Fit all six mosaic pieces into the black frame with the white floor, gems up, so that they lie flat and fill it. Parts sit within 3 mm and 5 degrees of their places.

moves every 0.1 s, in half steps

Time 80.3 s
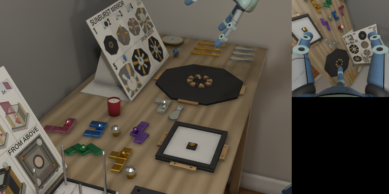C528 R545588513433573513484469594142t500418647i571541647m429541647e663506485

Rt500501500i499500500m501500500
R494504499502498500500t500512500i490494500m510494500
R485510496506492499500
R473518492516482496500t500510499i491495499m509495499
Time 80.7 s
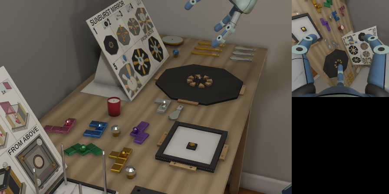C528 R543589512433574513480466592125t500429647i561535647m439535647e661505486

R458528485525472493500t500507499i491495499m509495499
R447536481531462488500t500506500i490495500m510495500
R443538477536456485500t500505500i490494500m510494500
R446536477538452483500t500506500i489494500m511494500
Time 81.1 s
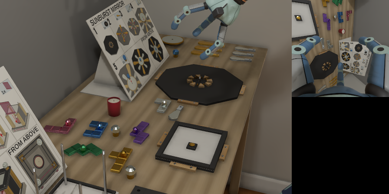C528 R532597508437577512451449571103t500437647i550529647m450529647e645501493

R449534479538448481500t500507500i490494500m510494500
R451532480538446481500t500508500i490494500m510494500
R453530482536448481500t500509500i490494500m510494500
R455530484534446481500t500509500i490494500m510494500
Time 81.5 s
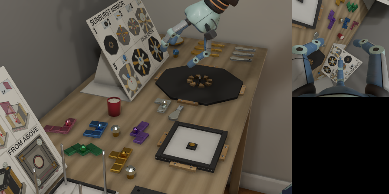C528 R521604504445583511422445529077t500447646i538522647m462522647e628501495

R456530488534444479500t500509500i490494500m510494500
R458528489532444480500t500511500i490494500m510494500
R458526489530442480500t500512500i491495500m509495500
R456526490528440480500t500512500i496497500m504497500
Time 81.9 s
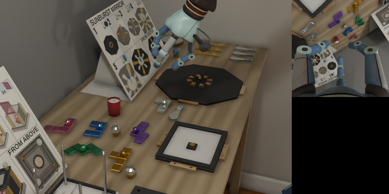C528 R512610502454589509412457480051t500461647i526515647m474515647e613504496

R459528491528440480500t500512500i497498500m503498500
R459528495526440480500t500503500i495497499m505497499
R459526497524438481500t500509497i484491494m516491494
R457526498522438481500t500504499i496498499m504498499
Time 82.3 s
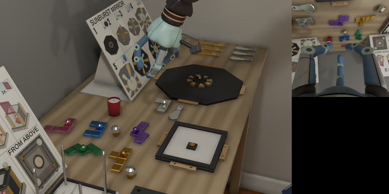C528 R503616501465593507427477436029t500472645i517510644m483510644e598508496

R457526498520438483500t500511497i491495496m509495496
R458526500518436481500t500499502i508505503m492505503
R460526501516436482500
R458526502514436484500
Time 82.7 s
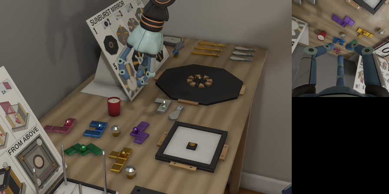C528 R494622501476597504465495407036t500473647i522513646m478513646e585515496

R456528502514436484500
R456530504512436484500
R454530504510434485500
R452530504508432485500
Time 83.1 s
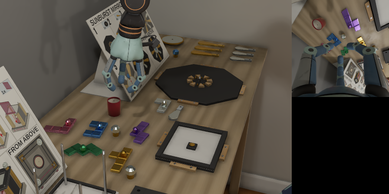C528 R484628501486599503514505401039t500472647i524514646m476514646e572525497

R454534506506434487500
R452538506504434487500
R452540506502436488500
R452548506503434490500
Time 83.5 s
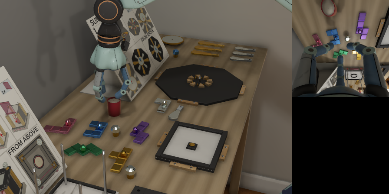C528 R474637502496600501560503420039t500472647i524514646m476514646e559540498

R456556504501436492500
R464556503501444494500
R474554501499454496500
R484544500500470500500
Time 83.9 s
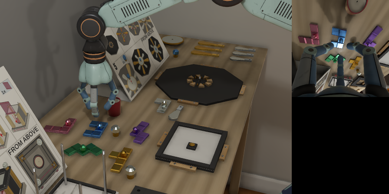C528 R467649503501600500586499449039t500472647i524514646m476514646e549556499

R492534499500484502500
R498518498
R500506500
R500502500500500500500
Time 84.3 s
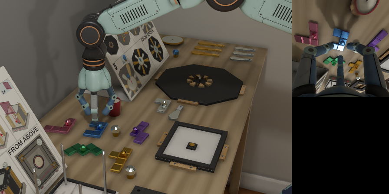C528 R467652503500600500588500453039t500472647i524514646m476514646e548559499

R500500500
hold
hold
hold
R506516503t500506500i496498500m504497500
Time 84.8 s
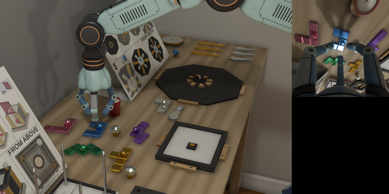C528 R467652503500600500588500453039t500472647i524514647m476514647e548560499

R511532505
R510538503t500506500i496497500m504497500
R506536501t500506500i496497500m504498500
R502526500t500506500i496497500m504498500
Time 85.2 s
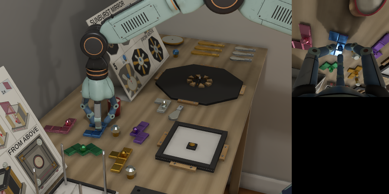C528 R469660503500600500588500453026t500481647i519511647m481511647e548561499

R502516500t500506500i496498500m504498500
R500506500t500506500i495498500m504498500
Rt500506500i495498500m504498500
Rt500506500i495497500m505498500
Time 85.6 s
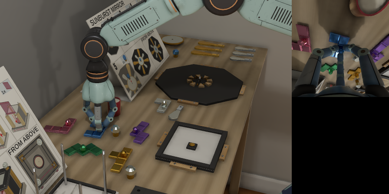C528 R469662504500600500588500453014t500488647i514508647m486508647e547562500

Rt500506500i495497500m505497500
Rt500503498i497498498m503498498
Rt500507496i492495495m508495495
Rt500511493i487492491m513492491
Ri486492492m514492492
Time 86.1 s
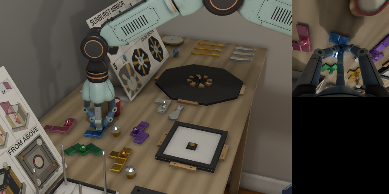C528 R469662503500600500588500453011t500489647i512507646m487508646e547562500

R500498500
R500486500
R502472500500502500500
R511454494500510500500
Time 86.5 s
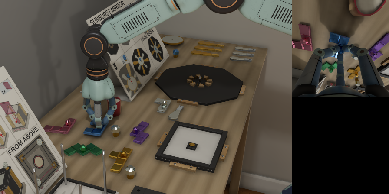C528 R469659503500600500588500452010t500490646i512507646m487507646e548560499

R522440487500520500500
R545440476500534500500
R566450465500544500500
R575464458500552500500t500508496i485497493
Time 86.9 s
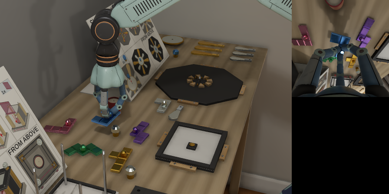C528 R478647498499600500574501433008t500493645i513504646m487506646e556544497

R579478455500556498500
R579490457498558498500t500504498i484498492m516494492
R575496460498558498500m516495491
R575500460500560498500i484498492
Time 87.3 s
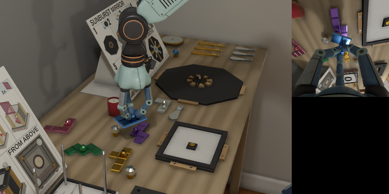C528 R495644489499600500538500408007t500494644i512505646m486506646e566531493

R573500460500560498500m516496492
R573500460500560498500
R575500458500560500500i484498492
R577500457498558500500t500503498
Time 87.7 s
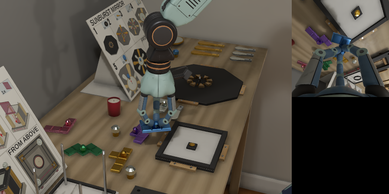C528 R512644480499600501494501400007t500494644i512505646m486506646e575523489

R579502457498556498500i484499492m516497492
R581510455500556498500t500503499
R577518457500550498500t500502499
R566528465498540498500
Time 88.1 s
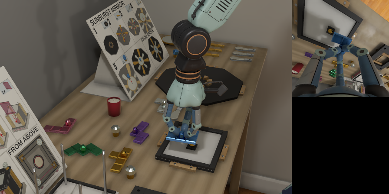C528 R529646471500600501455501411007t500494644i512506646m486506646e583517486

R549536473498530500500i484498492m517497491
R526534484500516500500
R511526494500506498500t500501500
R504514499i483498492m518498492
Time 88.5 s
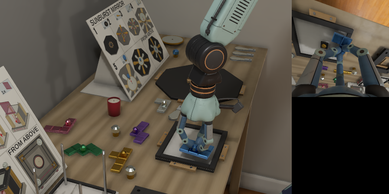C528 R536653467500600501442501418007t500494644i512506646m486506646e582518483

hold
hold
Rm518498491
Rt500500499
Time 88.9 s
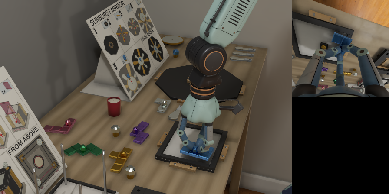C528 R536653467500600501442501418008t500494645i512506646m486506646e581519483

hold
hold
Rt500500501
hold
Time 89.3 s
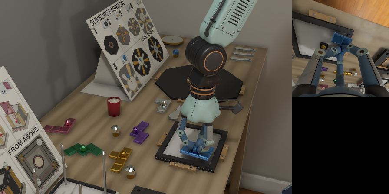C528 R536653467500600500442501418008t500493645i512506646m486506646e581519483

Rt500507497i487493493m514494493
Rt500507496
R503500504498496502500
R505502507498490502500t500505497i487496493m515494492
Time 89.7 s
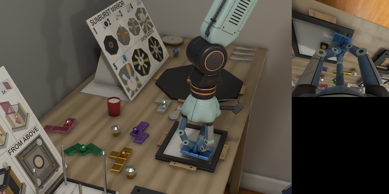C528 R536654467499600500444499417006t500495644i512504645m486506646e581519484

R505502509498486502500i487497493
R503502508498486502500
R503504506t500504497i487498494
R502508502500498500500
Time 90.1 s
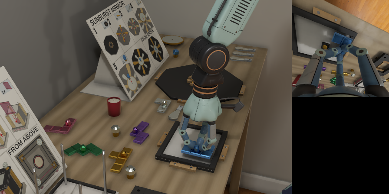C528 R537654469498600499450498413006t500495644i511504645m486506646e582518485

R500512500
R500512500i487499494
R500508500
Rt500504498
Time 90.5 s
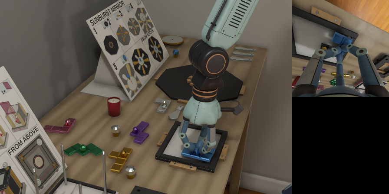C528 R537657469498600499451498413006t500495644i511504645m486505646e580519484

Ri486499494
Ri486500494
hold
Rm516495492
